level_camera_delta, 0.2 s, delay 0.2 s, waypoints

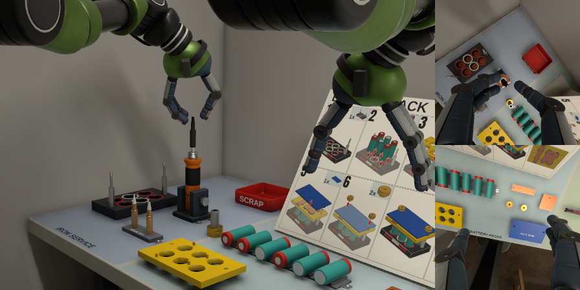R 193 176 725, 2 100 4, 87 0 -50, 126, tips 0 -75 146, 12 74 147, -12 74 147. L -45 162 1128, 10 92 38, 99 -10 -1, 22, tips 0 20 146, 12 -19 147, -12 -19 146. Base. Camera 1178, 0 20 98, 100 -1 0

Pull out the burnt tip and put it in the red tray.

R500500500500500500500 L500542499501500500501t500500500i500500499m500500500 B500500500
